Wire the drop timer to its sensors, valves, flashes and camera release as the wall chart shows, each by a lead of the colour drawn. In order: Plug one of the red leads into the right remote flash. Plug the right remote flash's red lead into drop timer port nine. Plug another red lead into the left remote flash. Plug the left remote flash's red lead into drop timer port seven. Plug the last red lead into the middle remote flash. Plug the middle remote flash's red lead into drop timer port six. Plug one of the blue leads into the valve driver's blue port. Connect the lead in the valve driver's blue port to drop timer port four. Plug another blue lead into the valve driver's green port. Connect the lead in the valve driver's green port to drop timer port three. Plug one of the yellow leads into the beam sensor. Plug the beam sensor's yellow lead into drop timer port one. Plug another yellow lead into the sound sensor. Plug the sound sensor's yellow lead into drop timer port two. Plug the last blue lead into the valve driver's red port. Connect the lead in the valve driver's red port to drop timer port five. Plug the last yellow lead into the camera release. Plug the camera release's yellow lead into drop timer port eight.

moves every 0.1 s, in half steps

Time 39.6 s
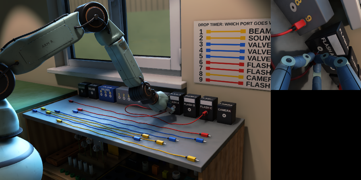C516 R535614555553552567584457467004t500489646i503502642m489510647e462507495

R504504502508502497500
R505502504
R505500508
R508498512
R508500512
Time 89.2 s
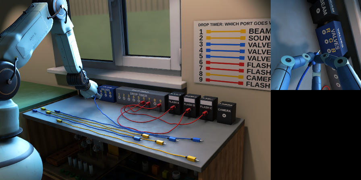C516 R442609606521557579591460505004t500488646i503502642m489508647e419494521

R520508523502536499500t499515492i497498498
R518508524503538498500
R519510526503536498500t499514493i498499499m515482488
R522514526501530497500
R521516525501524497500
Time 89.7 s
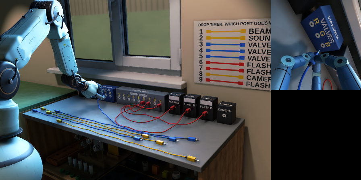C516 R448612612546556570588459476004t500488646i503502642m488508647e414501527

R517516522502514499500t499514492i499499499m514482488
R511512517t499512493i503501501m512484490
R507506507t499510495i505502503m510487493
Rt499510495m510487492
Ri498499499m510489493
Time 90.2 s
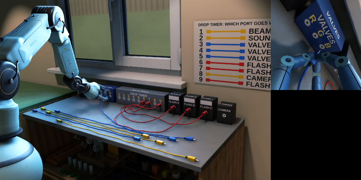C516 R451614615550555567586458470007t500488646i507504644m488508647e414505530

Rt500508496i498499498m509490494
hold
hold
R502498503493504504500t500509496i499500500
R504498509488508508500t500510495i498499499m510488493
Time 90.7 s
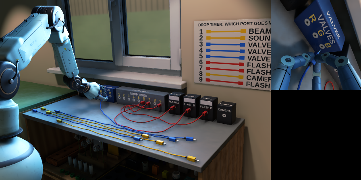C516 R452614615550557565586459470006t500488646i505503642m489509647e413505529

R505498511489508509500t500511495i497499499m511487492
R503498508491506508500t499510495i500501500m509487493
R502498503t499511494i498499499m512486491
Rt499513493i496498497m514484489
R500502500t499514493i494497496
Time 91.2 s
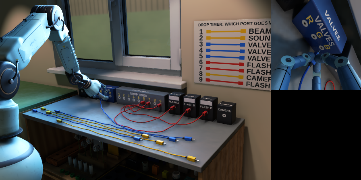C516 R452614617550563559587461468005t500488646i504503642m489509647e413504529

Rt499514493
Rt499514493
Rt499513493i496497498m515483489
R501500502503500498500
R502500503506502494500
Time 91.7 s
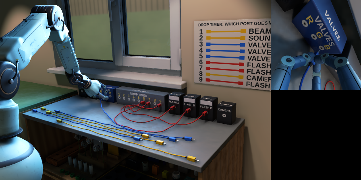C516 R452614617550562560586461468004t500488646i503502641m489509647e413505529

R503500505
R505500508
R508500509i497498498m514483488
R509500511
R510500512
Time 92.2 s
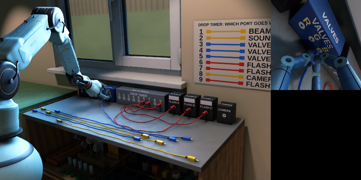C516 R454614619552560561585460467004t500488646i503502641m488508647e413506530

R511502514t499516491i495497497m516482487
R512502516t499518490i493496496m519481485
R512502516t499520489i492495494m521480483
R514502517t499519489
R514502517t499519489i493496495m521481483
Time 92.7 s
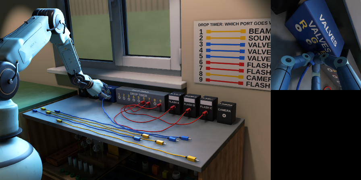C516 R456614621552561560585460467003t500488646i502501640m488507647e414508531

Rt499519489
Rt500518490i490495494m523486484
hold
hold
R506502506t500509495i495497497m512492493
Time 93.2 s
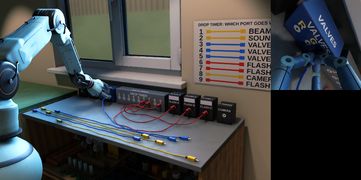C516 R456614622552561560586460467003t500488646i502501640m488508647e414508531

R503502501t500499500i500499500m500499500
R500502500t500498500i502501500m498500500
R498500497t500496500i504502500m496501500
R495490489t500494499i509506502m494502499
R494478475t500493499i510506504
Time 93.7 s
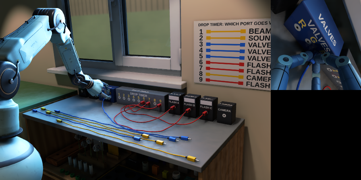C516 R455613620552560561585460467012t500483646i506503641m485509647e414507530

R500468455500506500500t500496500i509506505m497501500
R511462436500514500500i507504504
R526464419500520500500
R540470407498524501500i503502501m501500500
R550476404498528501500t500501500
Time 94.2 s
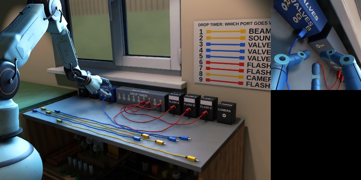C516 R460604602559560554581460456025t500479646i516509646m482510647e414493522

R554482406498530501500
R556488407498530501500
R559490407498528501500
R562494408498528501500
R563496410498530501500
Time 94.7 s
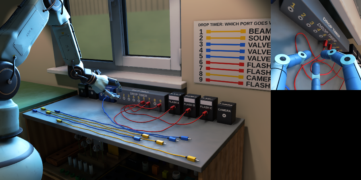C516 R475601576570562537568461437025t500480646i517510646m482510647e419486514

R566496410498530501500
R564498411498528501500
R565500413498528501500
R566502415498528501500
R567506412498528501500
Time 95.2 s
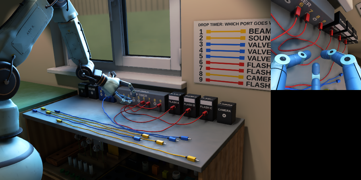C516 R492600551576563517550462422025t500480646i517510646m482510647e426483507

R566506415498528501500
R569506415500528500500
R570508417500528500500
R570510417498528501500
R570512417498528501500
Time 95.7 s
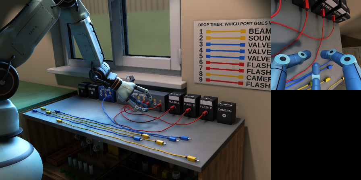C516 R511603527577564498529462412025t500480646i517510646m482510647e436484501

R571514419500528500500
R573516417500528500500
R574520419498528501500
R573524425498528501500
R566528436500524500500
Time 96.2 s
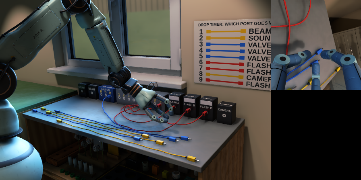C516 R530608504573565478506462408025t500480646i517510646m482510647e449491496

R555528448500518500500
R539526465
R526522481
R513512491
hold
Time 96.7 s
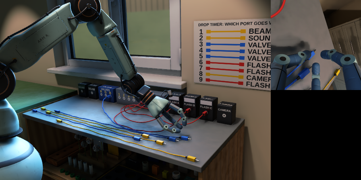C516 R539614495571565472498462408025t500480646i517510646m482510647e456498494

hold
hold
R500500500500502500500
R500500500500500500500
R503504498500494500500
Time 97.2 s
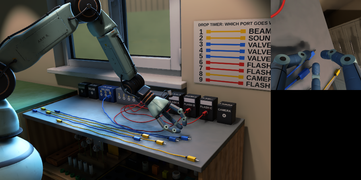C516 R539614495571565472499462408025t500480646i517510646m482510647e456498494

R507508493500488500500
R507512488502482499500
R507514488502474499500
R505514492500472500500
R505516492500472500500
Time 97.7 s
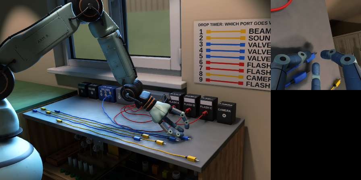C516 R541617494575565487517462409025t500480646i517510646m482510647e459498490

R506520494500478500500
R506522494500486500500
R505522497500492500500
R503518498
R502510499
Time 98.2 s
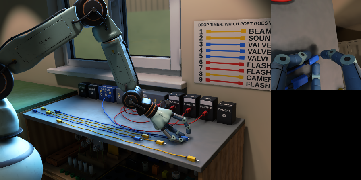C516 R542622493576564495526462411024t500481646i517510646m483511647e462501488

R500506500t500499501
R500504500500500500500t500498501
Rt500504501i496498500m504497500
Rt500503501i492495500
Rt500504501i496498501m504497500
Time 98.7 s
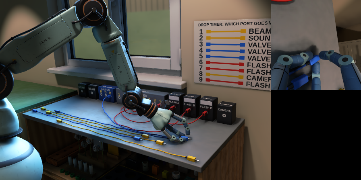C516 R542622493576564495526462411016t500485646i513507647m486509647e463502488

Rt500499500i496498500m500499500
Rt500503499i497498498m505496498
Rt500510495i488493492m513491492
Rt500516492i482489487m521487486
Ri486492490m518487488
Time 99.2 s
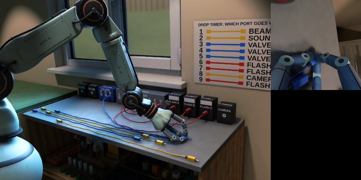C516 R543622493576564495526462411005t500488645i504503642m489509646e463502488

Rt500510495i494496497m513489491
R500502500i495497497m513488491
hold
Rt500512494i493496496m515486489
Rt500513492i491495494m517485487
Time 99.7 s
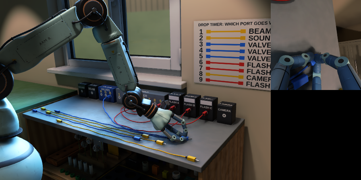C516 R542622493576564495526462411005t500488645i504502641m489509646e463502488

R500498500t500515491i489494493m519484485
R497486502m519483485
R491470508t500512494i492496496m516485488
R478452521500494500500t500509495i496498498m512486490
R464440537501486497500
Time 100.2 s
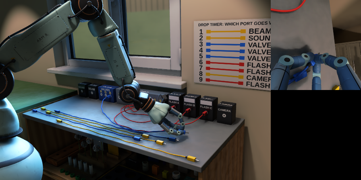C516 R539615496577564497529462412004t500488645i503502641m489509646e459496488

R449442557501478497500
R439452572501474497500t500511494m514485489
R433464581501472497500t500513493i494498496m516484488
R431474582501472497500t500515492i492497495m517483486
R433482584501470497500t500516491i491496494m518482485
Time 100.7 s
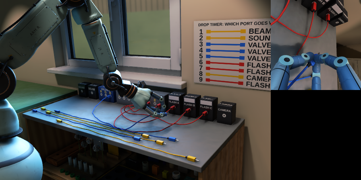C516 R522604517577562516548461422004t500488645i503502641m488508646e446485491

R433486588501470497500t500513493i494498496m515483487
R435492587501472497500t500514492i492497495m517482486
R434494590502470496500t500515492i491496495m518482485
R437500590502470496500t499514492i493498496m516482486
R438502592503470498500t499515492i491497495m518481485
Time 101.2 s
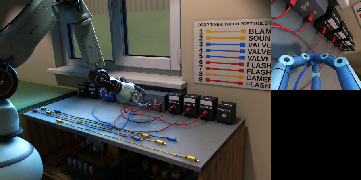C516 R505602542572559537566459437004t500488645i503501641m488508646e438484499

R438506592502472499500t499513493i494498497m515482487
R441508593503472498500t499515492i493497496m517481485
R445512595503470498500t499516491i492497495m518481484
R447516596503470498500t499516491
R453522597503470498500t499516491
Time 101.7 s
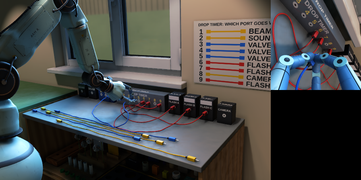C516 R490605569561557556579459455004t500488645i503501641m488508646e434488507

R460528597503470498500
R473534591502474499500
R488534577502480499500
R500530555502488499500t499516491i493498496m519480484
R508522531
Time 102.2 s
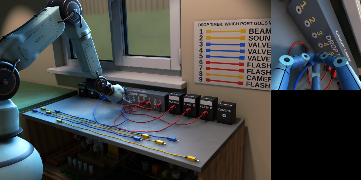C516 R485613589551555566585458469004t500488645i503501641m488508646e434499517

R507512515
Rt499512494i500502501m513483489
Rt499512494
Rt499512494
Rt499512494
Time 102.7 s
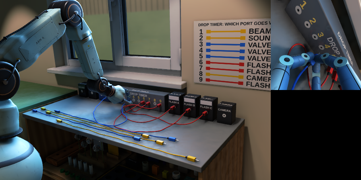C516 R486614590551555567586458469005t500487645i503503642m488508646e435501518

R502500499500498500500
R504498502503488498500
R507498503505478497500
R507500503505478497500
R505502504504482500500t499513493i499499499m514483488
